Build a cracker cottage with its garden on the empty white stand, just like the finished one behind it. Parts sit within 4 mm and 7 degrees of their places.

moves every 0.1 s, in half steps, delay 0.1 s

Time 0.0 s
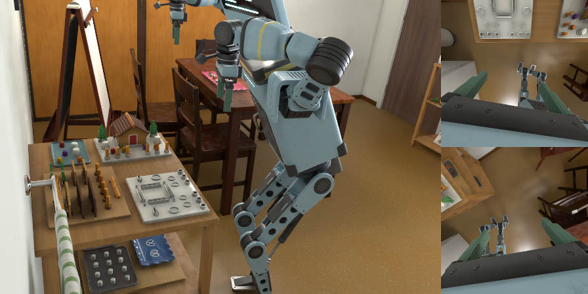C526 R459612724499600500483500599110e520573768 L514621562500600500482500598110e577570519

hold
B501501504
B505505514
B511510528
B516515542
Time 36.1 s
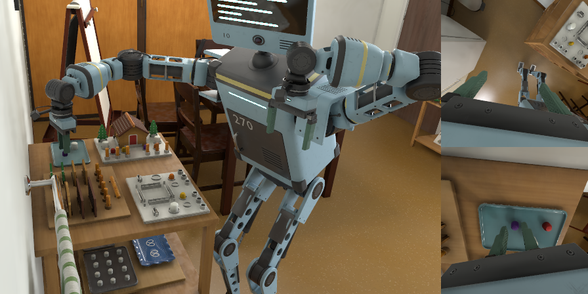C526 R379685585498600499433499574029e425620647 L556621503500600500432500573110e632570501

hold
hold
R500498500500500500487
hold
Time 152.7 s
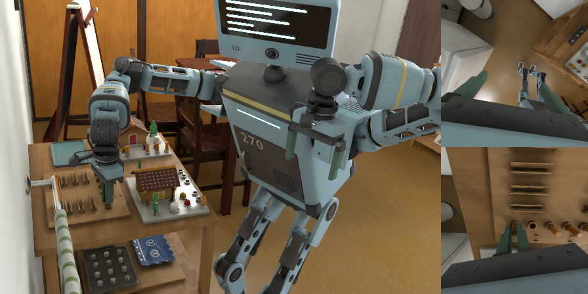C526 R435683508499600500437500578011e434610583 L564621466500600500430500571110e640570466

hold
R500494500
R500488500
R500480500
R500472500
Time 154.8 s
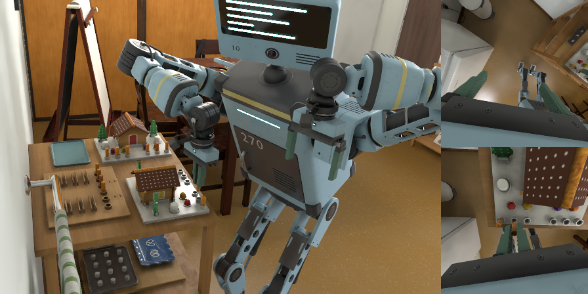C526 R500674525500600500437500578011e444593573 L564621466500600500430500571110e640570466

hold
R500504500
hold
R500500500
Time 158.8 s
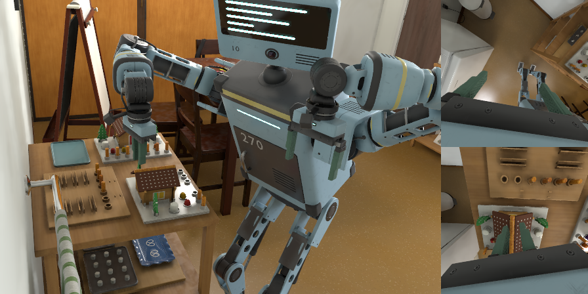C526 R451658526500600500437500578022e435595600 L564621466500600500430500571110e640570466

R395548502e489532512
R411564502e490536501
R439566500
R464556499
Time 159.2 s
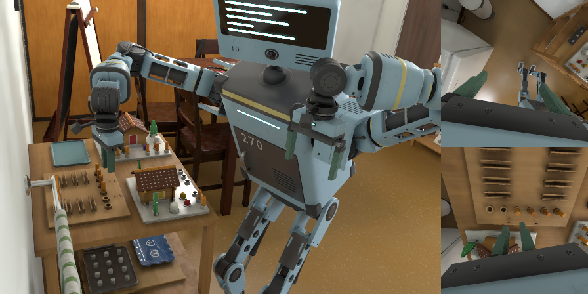C526 R430669526500600501437500577022e432602603 L564621466500600500430500571110e640571466

R484536498
R496520501
hold
R500502500
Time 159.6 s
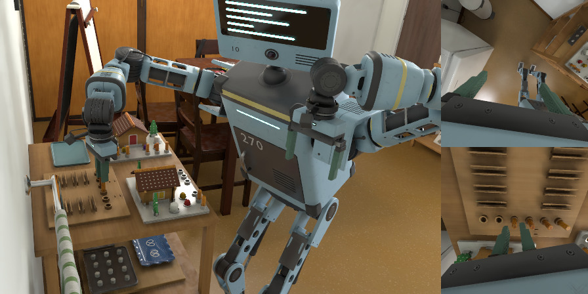C526 R427675526500600500437500577022e431607602 L564621466500600500430500571110e640571466

hold
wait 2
R502504500498502500500
R502510498
R500522500
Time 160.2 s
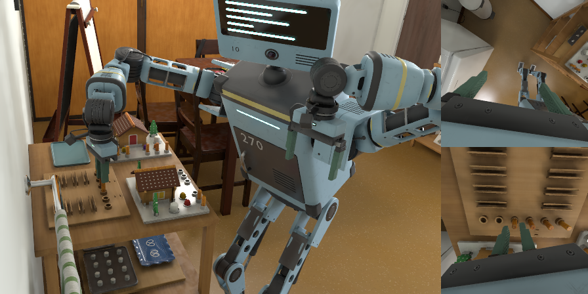C526 R427676526499600499437500578022e431607602 L564621466500600500430500571110e640571466

R500530500
R500528500
R500520500
hold
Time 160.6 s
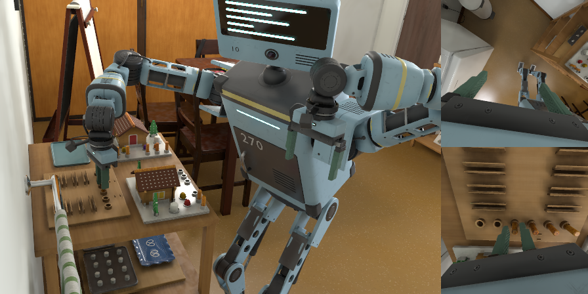C526 R427682526500600499437500578022e431609602 L564621466500600500430500571110e640571466

hold
R500500500500500500488
hold
hold
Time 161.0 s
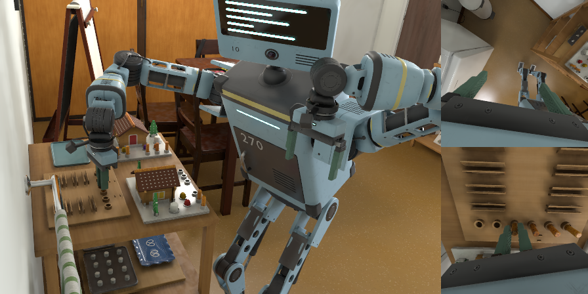C526 R427682526499600499437500578012e431610602 L564621466500600500430500571110e640571466

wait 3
R500494500
R500488500
R500480500
R502472500e502482502
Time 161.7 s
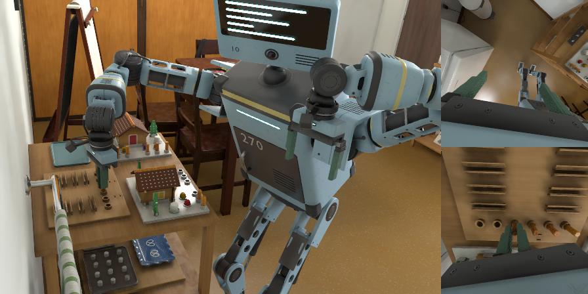C526 R427681526499600499437500578011e431610602 L564621466500600500430500571110e640571466

R506448499e505472507
R516422502e508462511
R539402505e510456511
R566396507e513450510
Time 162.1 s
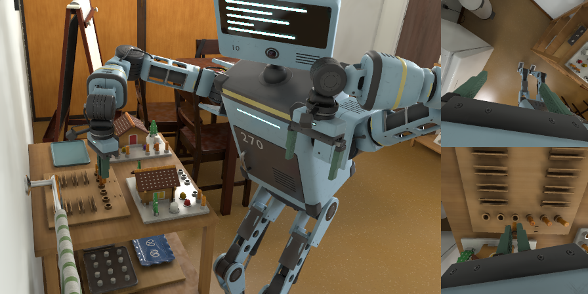C526 R429670526499600499437500578011e432604603 L564621466500600500430500571110e640570466

R594408508e515450506
R614430511e514458500
R627458513e515460492
R633482512
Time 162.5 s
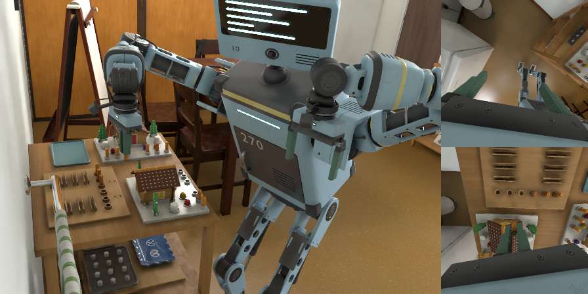C526 R447651528499600499438500578011e435594605 L564621466500600500430500571110e640570466

R635498512
R633508512
R626530509502498498500e519478443
R614554509e521486431
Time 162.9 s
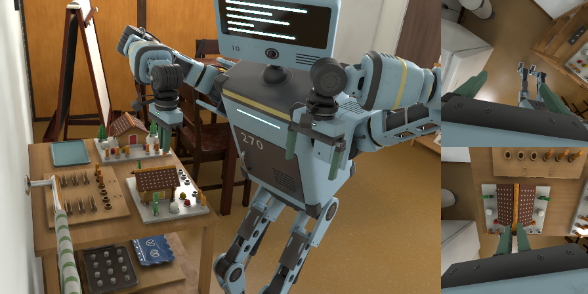C526 R476649531499600499438500578011e438587599 L564621466500600500430500571110e640570466

R588580506500500500500
R561596504
R534590501
R516572500
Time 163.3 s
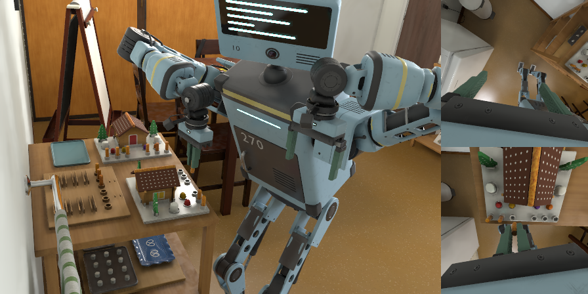C526 R495664533499600500437499578011e441588584 L564621466500600500430500571110e640570466

R506546499
R502524500
R500508500
hold
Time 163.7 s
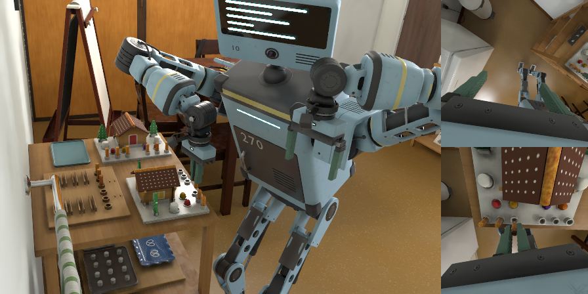C526 R497675533500600500437500578011e441594579 L564621466500600500430500571110e640570466

hold
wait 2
R498504498500500498500
R497510496e498504500
R498522498e499508494
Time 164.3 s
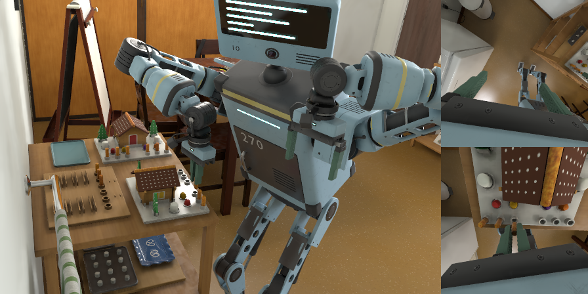C526 R497676533500600500437500578011e440594579 L564621466500600500430500571110e640570466

R500530498e500512488
R500526500
R500516500
R500508500
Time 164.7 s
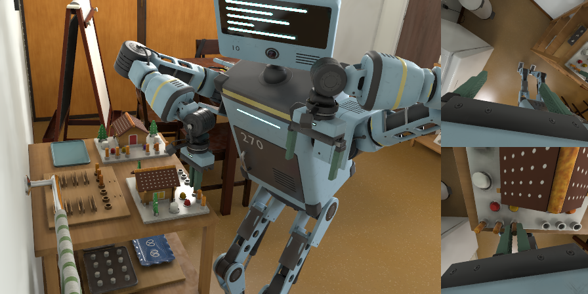C526 R497681533501600500437500578011e440596577 L564621466500600500430500571110e640570466

hold
hold
R500502500500500500511
hold
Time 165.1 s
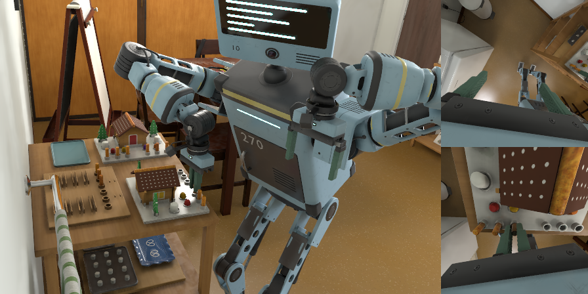C526 R497682533501600500437501578014e440597577 L564621466500600500430500571110e640570466

hold
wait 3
R500492500
R500480500
R500460500
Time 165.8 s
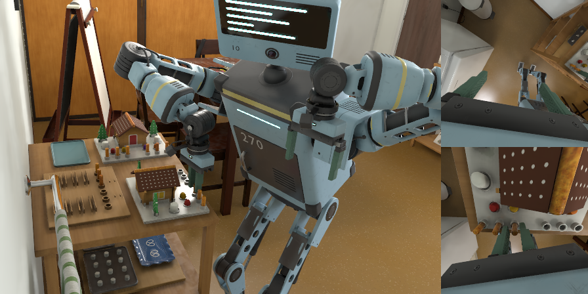C526 R497681533501600500437501578022e440597577 L564621466500600500430500571110e640570466

R500440500500500502500
R500424502
R500420502e510456527
R500430500e509462525
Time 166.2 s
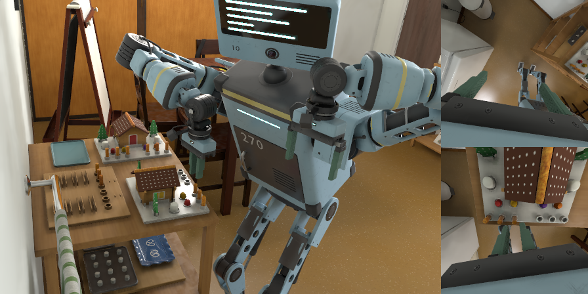C526 R497667533500600500437500578022e441591581 L564621466500600500430500571110e640570466

R500446500e508474517
R500468502e504486512
R500482500
hold
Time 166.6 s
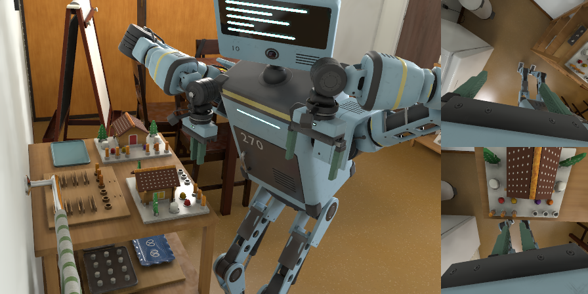C526 R497657533500600500437500578022e443584585 L564621466500600500430500571110e640570466

hold
R500500500
hold
B499500499
B492503489
B480507472
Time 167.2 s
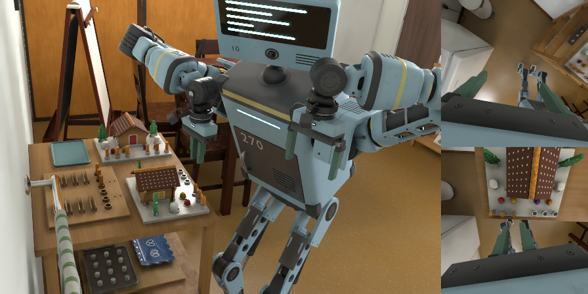C526 R497657533500600500437500578022e443584586 L564621466500600500430500572110e640570466

R504498501500500500500 B468512455
B461515446
R506498503 B463514449
B472510461
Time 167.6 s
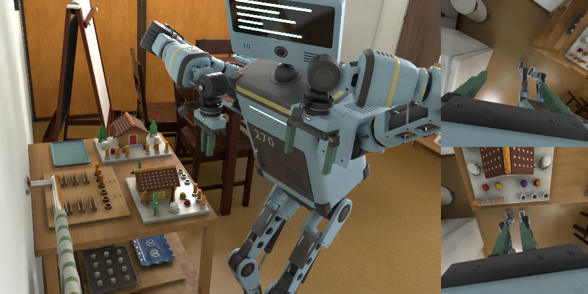C526 R506657549500600500448500586022e456584605 L564621474500600500440500580110e639570464

B487505480
hold
hold
hold
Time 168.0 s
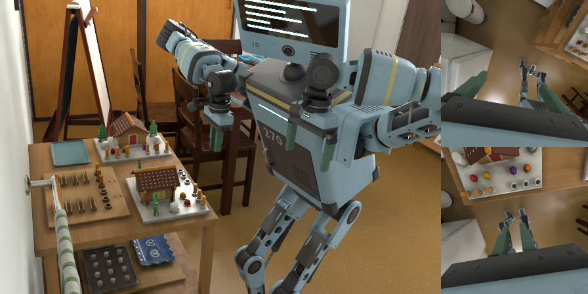C526 R509657554500600500453500588022e467584616 L563621476500600500445500583110e638570462

hold
hold
hold
hold
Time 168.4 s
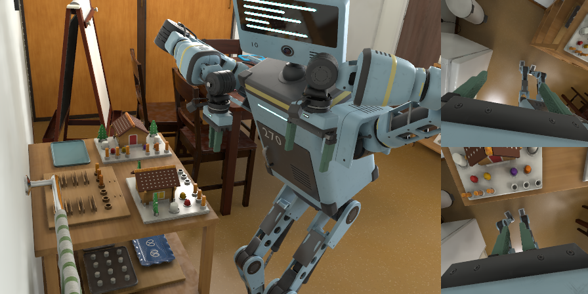C526 R509657554500600500453500588022e466584616 L563621476500600500445500583110e638570462

R490500497
R477500495
R452500490
R425500486
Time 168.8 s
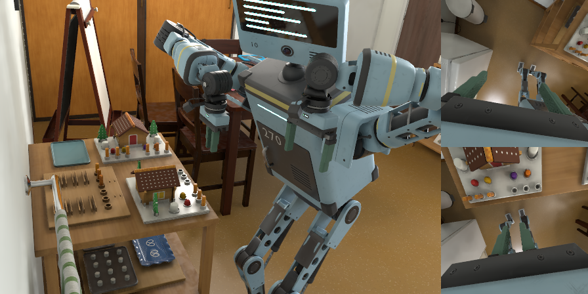C526 R506657553500600500453500588022e465585617 L563621476500600500445500583110e638570462

R400500479
R386500475e489522522
R377500474500500500500e492518513
R375500474500500500500
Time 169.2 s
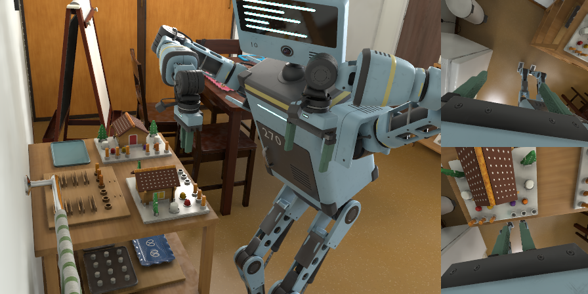C526 R484657548500600500453500588022e463590622 L563621476500600500445500583110e638570462

R371500473500500500500
R371502473500500500500
R373508471e494524471
R373518471e496524456
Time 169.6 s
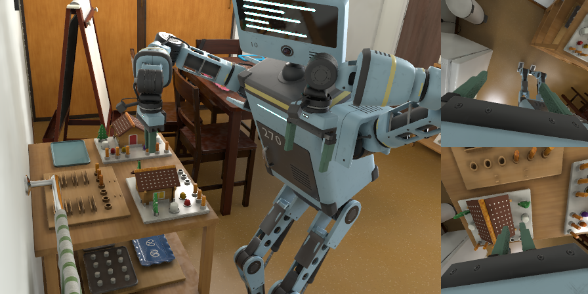C526 R456657543501600500453500588022e461596621 L563621476500600500445500583110e638570462

R379540472e495536448
R385560473498500500500e494546442
R406564478
R431558483
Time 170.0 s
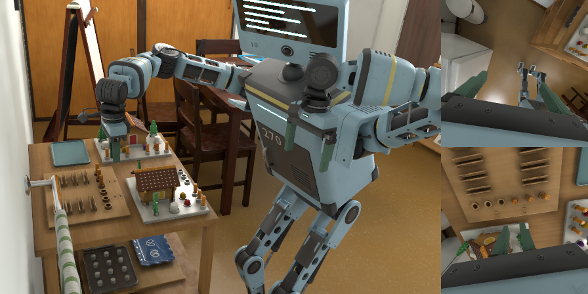C526 R431666537501600500453500588022e460603610 L563621476500600500445500583110e638570462

R460538487
R481522491
R493508495
R498502498
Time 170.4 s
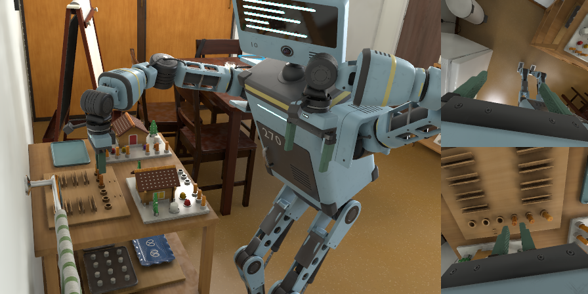C526 R423674535500600500453500588022e460610603 L563621476500600500445500583110e638570462

hold
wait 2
R500504498500500502500
R498510498
R500522498500500502500
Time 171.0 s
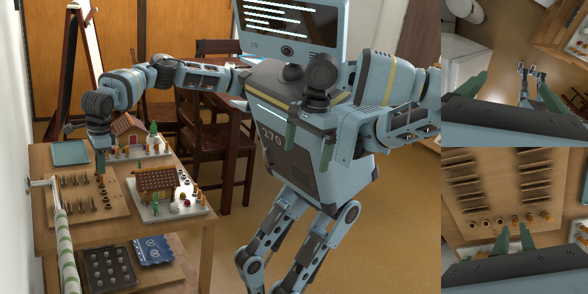C526 R423674535499600500453500588022e460611603 L563621476500600500445500583110e638570462

R500532500
R500536500
R498530500
R500518500
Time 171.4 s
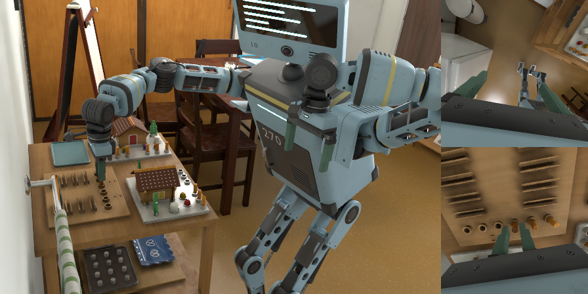C526 R423681535499600500453500588022e460614603 L563621476500600500445500583110e638570462

R500506500
hold
R500500500500500500488
hold
hold
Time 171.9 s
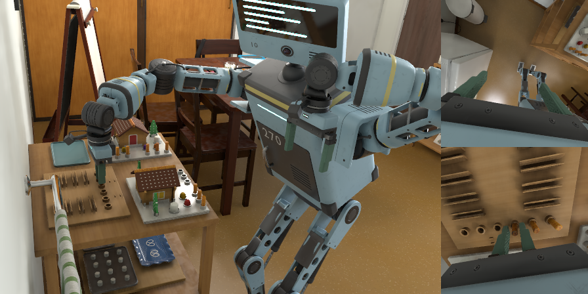C526 R423682535499600500453500588014e459615603 L563621476500600500445500583110e638570462

hold
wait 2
R500494500
R500488500
R500482500
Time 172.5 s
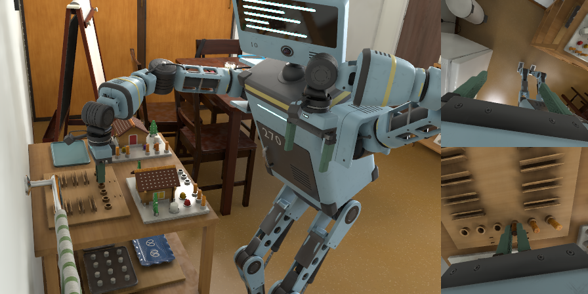C526 R423682535499600500453499588011e459615603 L563621476500600500445500583110e638570462

R500474500
R504454501e503472506
R511434507e502460512
R528422516e500450528
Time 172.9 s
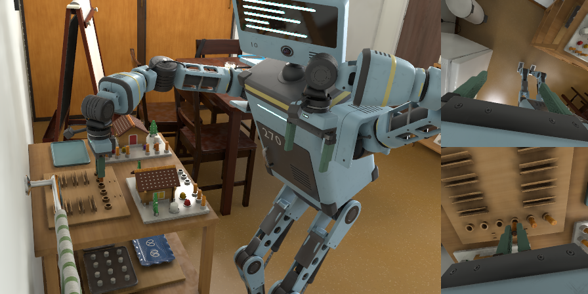C526 R423676535499600500453500588011e460611603 L563621476500600500445500583110e638570462

R548426524e500452546
R572444537e499454565
R591466548
R604486557
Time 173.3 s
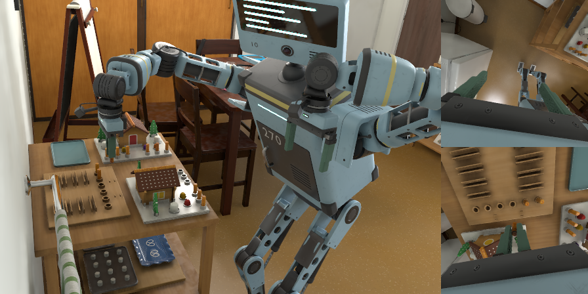C526 R433661540498600500453500588011e460601613 L563621476500600500445500583110e638570462

R609494558e504478574
R611508558
R613520557502500498500
R608542554
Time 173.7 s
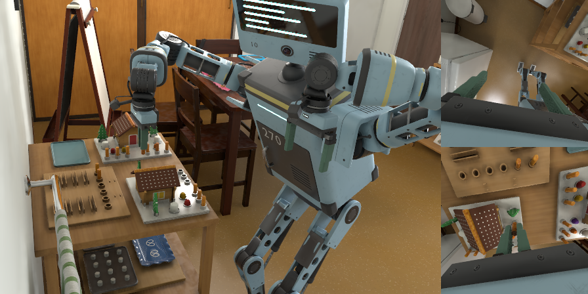C526 R456659552499600499453500588011e460596630 L563621476500600500445500583110e638570462

R600560551e500514530
R583564543e499514520
R561554532
R537538517
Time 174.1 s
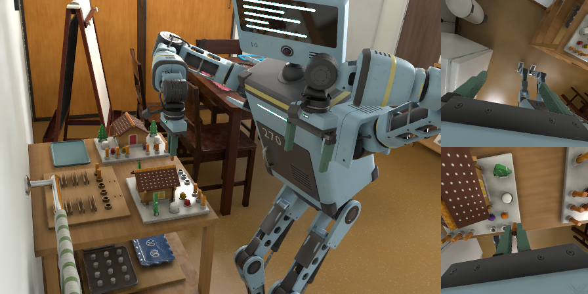C526 R477670563499600500453500588011e460599637 L563621476500600500445500583110e638571462

R517522508
R506508503
R502502502
hold
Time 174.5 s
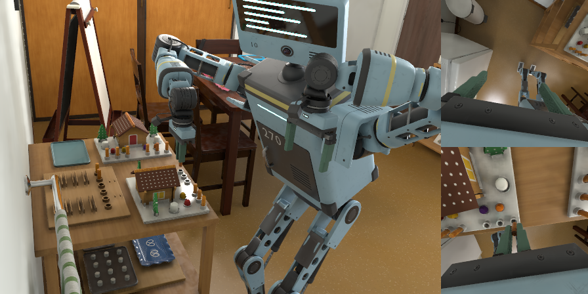C526 R482675566500600500453500588011e460601638 L563621476500600500445500583110e638570462

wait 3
R502504498
R501510496
R499522496
R500530498
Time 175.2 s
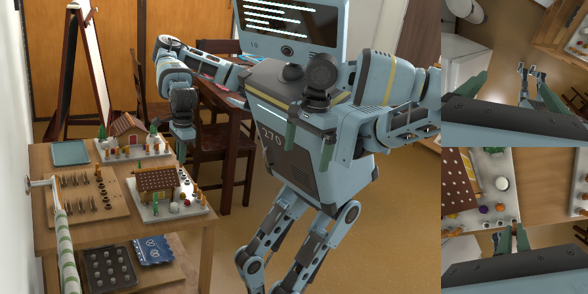C526 R483676566500600500453500588011e460602637 L563621476500600500445500583110e638570462

R500526500
R500516500
R500508500
hold
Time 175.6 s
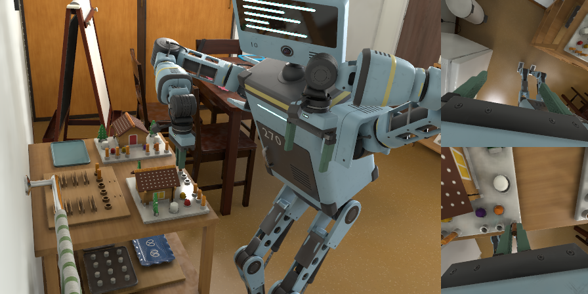C526 R482681565500600500453500588011e459604636 L563621476500600500445500583110e638570462

hold
R500500500500500500511
hold
hold
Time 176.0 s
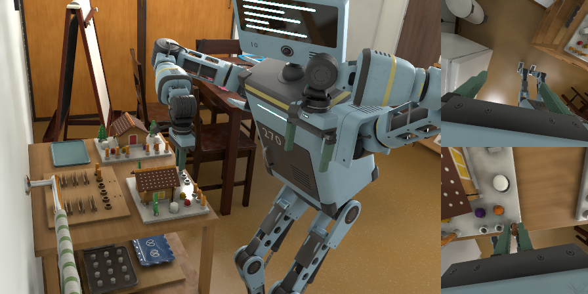C526 R483682565500600500453500588022e459604636 L563621476500600500445500583110e638570462

hold
hold
hold
hold
R500488500
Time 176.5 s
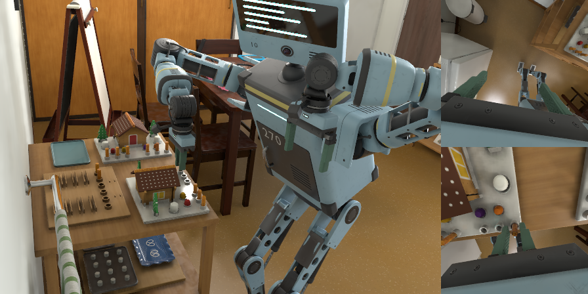C526 R483682565500600500453500588022e459604636 L563621476500600500445500583110e638570462

R496474499
R483452494500498500500e507474509
R466436488500496500500e509470509
R439434480500492500500e507478505
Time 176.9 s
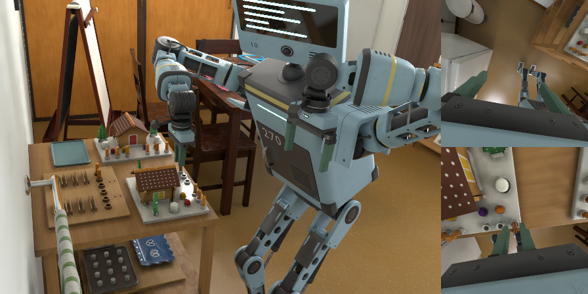C526 R481676565500600500452500588022e459602637 L563621476500600500445500583110e638570462

R411448472500490500500e503488492
R390466464500488500500e497500478
R378484460500486500500e493510463
R371494459500484500500e492514453
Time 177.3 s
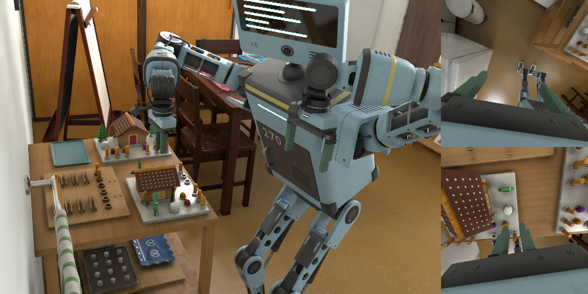C526 R463665559500600500446500584022e460599636 L563621476500600500445500583110e638570462

R371504459500484500500e492516441
R375518458500486500500e493524432
R384536461500486500500e494534426
R405546468498488500500
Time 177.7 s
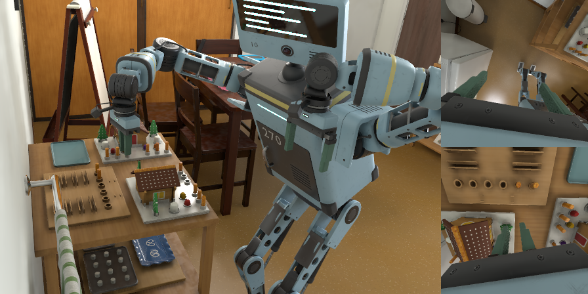C526 R436665550501600500437500578022e458603623 L563621476500600500445500583110e638570462

R428546475498492502500
R456534486
R477524493500498502500
hold
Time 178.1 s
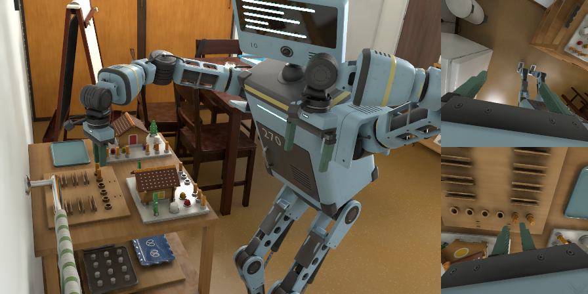C526 R420674545501600500432501574022e458610612 L563621476500600500445500583110e638571462

R498504498
hold
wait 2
R500506498500500502500
R502510498501500504500
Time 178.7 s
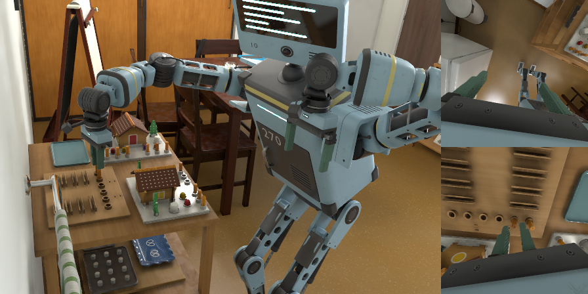C526 R419675544500600500432500573022e458611610 L563621476500600500445500583110e638571462

R502522500
R500530502500500502500
R500530500
R500522500
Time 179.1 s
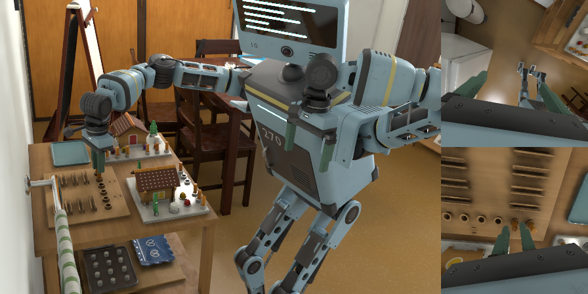C526 R419679544498600500432499573022e458613611 L563621476500600500445500583110e638571462

R500512500
hold
hold
R500500500500500500488
hold
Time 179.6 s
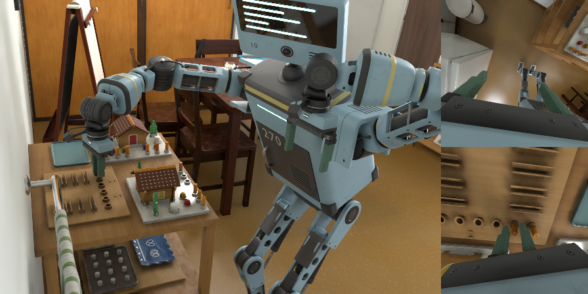C526 R419682544498600500432499573022e458615611 L563621476500600500445500583110e638571462

hold
hold
hold
hold
R500494500
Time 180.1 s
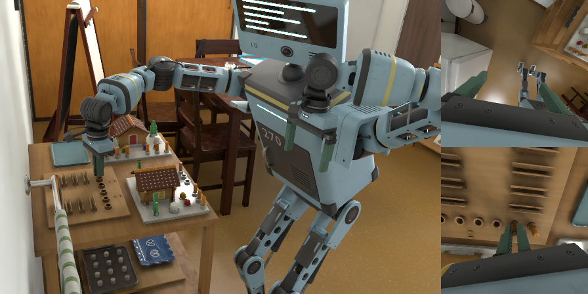C526 R419682544498600500432499573011e458615611 L563621476500600500445500583110e638571462

R500488500
R500480500
R502472500e502482500
R506448499e504468503
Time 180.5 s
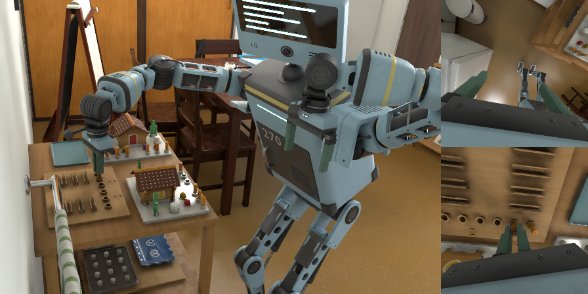C526 R419679544498600500432499573011e458614611 L563621476500600500445500583110e638571462

R516424500e506458511
R541416503e503452526
R567422505e505454534
R596442507e506458544
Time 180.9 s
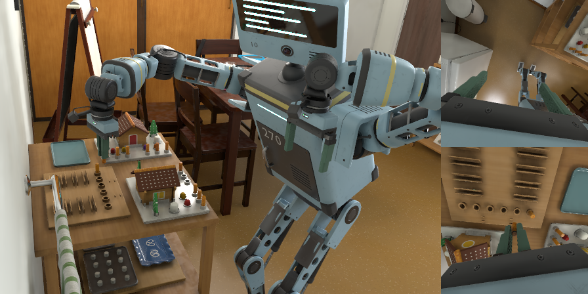C526 R425664544498600500432499573011e459605614 L563621476500600500445500583110e638570462

R616464509e506464542
R628486509e507470537
R632492508500498498500
R637502510
